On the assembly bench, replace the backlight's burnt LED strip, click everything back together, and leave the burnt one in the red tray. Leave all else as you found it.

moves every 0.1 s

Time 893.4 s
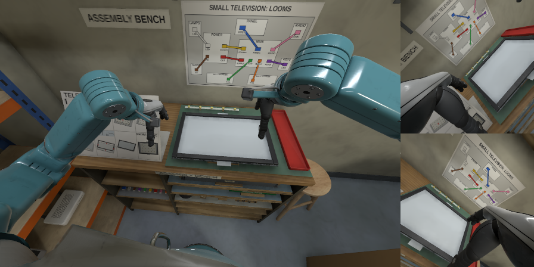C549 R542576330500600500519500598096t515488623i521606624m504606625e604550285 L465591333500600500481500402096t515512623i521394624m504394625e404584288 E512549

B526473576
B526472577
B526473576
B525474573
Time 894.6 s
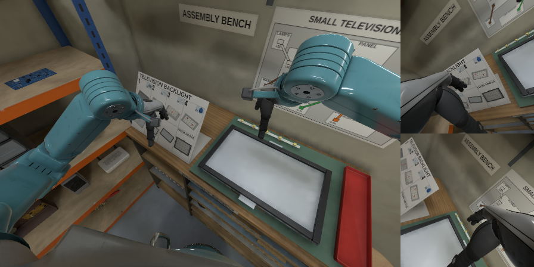C549 R542576329500600500519500598096t515488623i521606624m504606625e604549281 L465591333500600500481500402096t515512623i521394624m504394625e404584289 E512549

hold
hold
hold
hold
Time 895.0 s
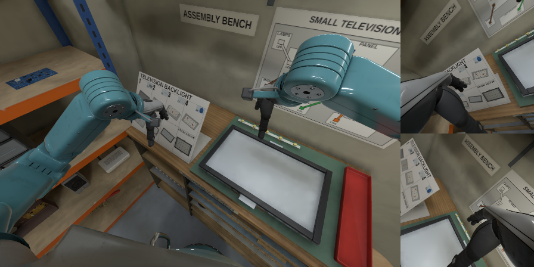C549 R542576329500600500519500598096t515488623i521606624m504606625e604550281 L465591333500600500481500402096t515512623i521394624m504394625e404584290 E512549

E496500
E476503
E445506
E415509
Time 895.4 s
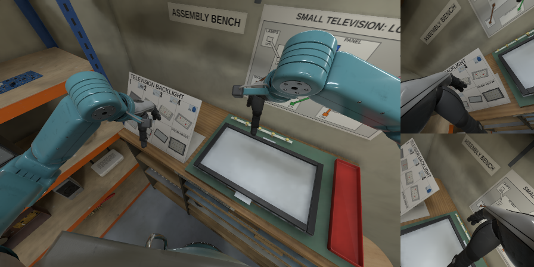C550 R533576333500600500510500600096t515488623i521606624m504606625e599549290 L456591329500600500490500400096t515512623i521394624m504394625e399584281 E507549

E399510
E404510
E429507
hold
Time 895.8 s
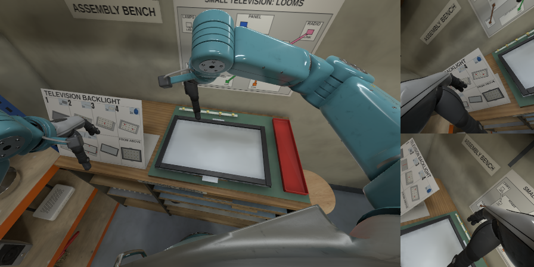C552 R490575338500600500470500595096t515488623i521606624m504606625e567549324 L421590304500600500530500405096t515512623i521394624m504394625e387583237 E483552

hold
hold
hold
hold
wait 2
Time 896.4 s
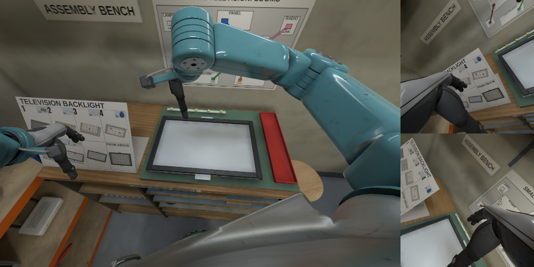C553 R484575337500600500464500593096t515488623i521606624m504606625e562548328 L417590299500600500536500407096t515512623i521394624m504394625e387583230 E480552

R510506500500495500500t500505501i500495501m500494500 L495502504503496501500t500495501i500505501m500506500e496496496
R521514501500490500500t500511501i500489501m500489500 L491504508506492502500t500489501i500511501m500511500e493493493
R532521502500486500500t500511501i500488501m500488500 L487506512509488502500t500489501i500512501m500512500e496496493
R538524503500483500500t500512500i500488500m500488500 L485507515510486503500t500488500i500512500m500512500
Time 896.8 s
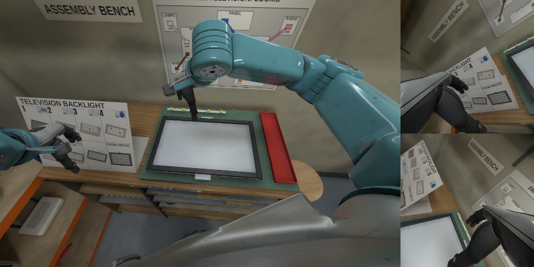C553 R489579337500600500455500590087t515496624i521597626m504599625e573552326 L414591302498600505543506410087t515504624i521403626m504402625e385582228 E480552

R541526502500482500500t500512500i500489500m500488500 L483507515511486504500t500488500i500511500m500512500
R541526502499482500500t500512500i500489500m500488500 L483506515512486504500t500488500i500511500m500512500
R541526502499482500500t500513500i500489500m500488500 L483505514514487505500t500487500i500511500m500512500
R541526503500482500500t500511500i500489500m500488500 L483505513515488506500t500489500i500511500m500512500e508513491
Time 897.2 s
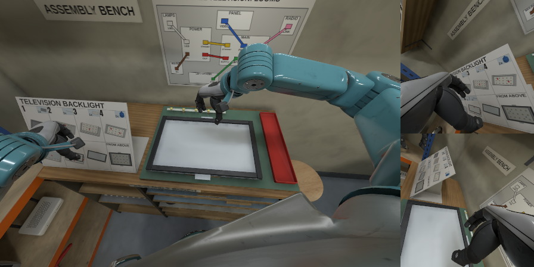C553 R509591339500600500431500573055t515511624i521582626m504582625e598554315 L405594310488597523561525425055t515489624i521418626m504418625e387585226 E480552

R541526503500481500500t500510500i500488500m500488500 L483504512515489506500t500490500i500512500m500512500e509514490
R541526503499481500500t500509500i500494500m500495500 L485503511515490506500t500491500i500513500m500512500e507511490
R541526503499482501500t500502500i500495500m500495500 L487502509516493507500t500491500i500506500m500507500
R541527503500482501500t500503500 L489501508517496509500t500491500i500506500m500505500
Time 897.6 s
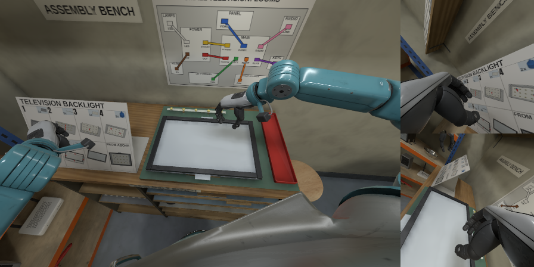C553 R524601340500600500416500554035t515522624i521572626m504572625e614551301 L399595314477589538567543440032t515478625i521432626m504431625e390590222 E480552

R541527503500481500500i500497499m500498499 L492500507517497509500t500498499i500504499
R541526503500481500500t501511498i500492498m500496499 L495500506517498509500t501489497i500512497m500506498
R541526503500481500500t500501500i500499500m500499500 L499499505517502509500t499500500i500501500m500501500
R540526502501481500500t500507499i500496500m500497500 L504499504516505509500t500491498i500505499m500503499
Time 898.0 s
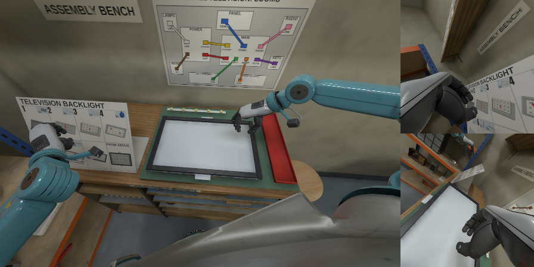C553 R543613342500600499404500527024t516528624i521565624m504568625e620548293 L396594318464571560560567456015t516468623i521441624m504437624e392593216 E480552

R534523502501481500500t499497501i500504501m500501501 L508500502515507509500t499504501i500495501m500499501e500502485
R528521502500482499500 L511501500515508509500t500497500i500501500m500501500e499501486
R522525501500488499500 L516504498513511509500t500504502i500496501m500499501
R517529501t500498500m500501500 L521505496511513509500t500502501
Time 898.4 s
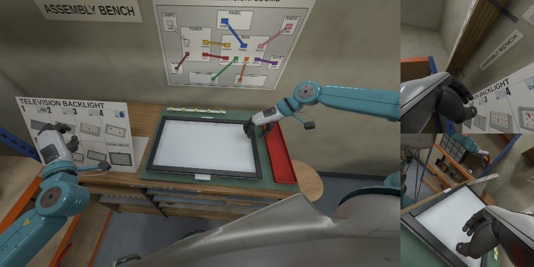C553 R556623343500600500400500504028t515525625i521569625m504569626e621549293 L400593319464552577545582465016t515468624i521438625m504436625e392593209 E480552

R510529500500498500500 L524507494510514508500m500499500
R504524500 L527509492509515507500
R501515500 L529512490507517507500
R500505500 L530514488505518507500
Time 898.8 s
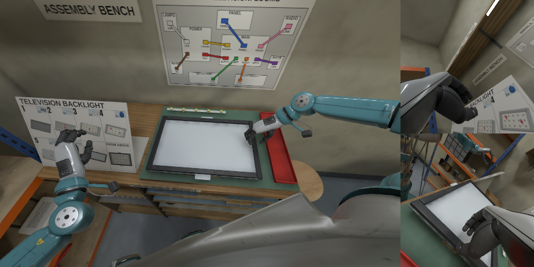C553 R558633343499600500400499502030t515525624i521569625m504569625e619553294 L412596316477538590528591468020t515471624i521436625m504436625e392593203 E480552

L532517485503518506500
L532518483502518506500e493492493
L532520481501518506500e492490494
L532522479499519505500
